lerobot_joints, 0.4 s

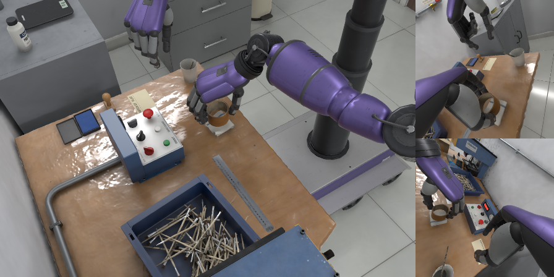R joints 88 56 -113 114 55 -34 35, 685 -285 211, 0 0 -100, 76 64 0, 36, tips 26 38 218, 27 125 219, 11 77 130, -17 71 115, -37 69 104. L joints 50 23 -86 107 21 -65 55, 593 -50 87, 0 0 -100, -82 58 0, 71, tips 26 -33 217, 37 -130 219, 7 -130 219, -21 -125 213, -48 -128 191. Torso joints 639. Camera 1043 774 1129, -27 -55 -79, -87 50 -5
{"right_j1.pos": 87.7, "right_j2.pos": 56.5, "right_j3.pos": -112.9, "right_j4.pos": 113.8, "right_j5.pos": 55.3, "right_j6.pos": -34.0, "right_j7.pos": 34.8, "right_grip.pos": 22, "right_thumb_x.pos": 26.1, "right_thumb_y.pos": 38.4, "right_thumb_z.pos": 217.8, "right_index_x.pos": 26.8, "right_index_y.pos": 125.3, "right_index_z.pos": 219.3, "right_middle_x.pos": 11.3, "right_middle_y.pos": 76.6, "right_middle_z.pos": 129.9, "right_ring_x.pos": -17.4, "right_ring_y.pos": 70.7, "right_ring_z.pos": 115.4, "right_little_x.pos": -37.3, "right_little_y.pos": 68.7, "right_little_z.pos": 104.4, "left_j1.pos": 50.3, "left_j2.pos": 22.6, "left_j3.pos": -86.3, "left_j4.pos": 106.8, "left_j5.pos": 20.9, "left_j6.pos": -65.3, "left_j7.pos": 55.0, "left_grip.pos": 42, "left_thumb_x.pos": 26.0, "left_thumb_y.pos": -32.7, "left_thumb_z.pos": 217.3, "left_index_x.pos": 36.5, "left_index_y.pos": -129.6, "left_index_z.pos": 219.4, "left_middle_x.pos": 7.0, "left_middle_y.pos": -129.8, "left_middle_z.pos": 218.9, "left_ring_x.pos": -21.5, "left_ring_y.pos": -124.8, "left_ring_z.pos": 212.7, "left_little_x.pos": -48.1, "left_little_y.pos": -128.5, "left_little_z.pos": 191.2, "t1.pos": 638.8}

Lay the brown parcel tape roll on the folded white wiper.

{"right_j1.pos": 87.7, "right_j2.pos": 56.4, "right_j3.pos": -112.9, "right_j4.pos": 113.8, "right_j5.pos": 55.3, "right_j6.pos": -34.0, "right_j7.pos": 34.8, "right_grip.pos": 22, "right_thumb_x.pos": 26.0, "right_thumb_y.pos": 38.2, "right_thumb_z.pos": 218.0, "right_index_x.pos": 26.6, "right_index_y.pos": 125.4, "right_index_z.pos": 219.2, "right_middle_x.pos": 10.4, "right_middle_y.pos": 76.5, "right_middle_z.pos": 129.4, "right_ring_x.pos": -17.4, "right_ring_y.pos": 70.6, "right_ring_z.pos": 114.9, "right_little_x.pos": -36.8, "right_little_y.pos": 68.8, "right_little_z.pos": 104.5, "left_j1.pos": 50.1, "left_j2.pos": 22.7, "left_j3.pos": -86.2, "left_j4.pos": 106.7, "left_j5.pos": 20.8, "left_j6.pos": -65.0, "left_j7.pos": 55.0, "left_grip.pos": 34, "left_thumb_x.pos": 26.4, "left_thumb_y.pos": -44.7, "left_thumb_z.pos": 215.6, "left_index_x.pos": 36.3, "left_index_y.pos": -121.2, "left_index_z.pos": 218.3, "left_middle_x.pos": 7.0, "left_middle_y.pos": -125.5, "left_middle_z.pos": 217.9, "left_ring_x.pos": -21.5, "left_ring_y.pos": -124.8, "left_ring_z.pos": 212.8, "left_little_x.pos": -48.1, "left_little_y.pos": -128.3, "left_little_z.pos": 191.2, "t1.pos": 638.8}
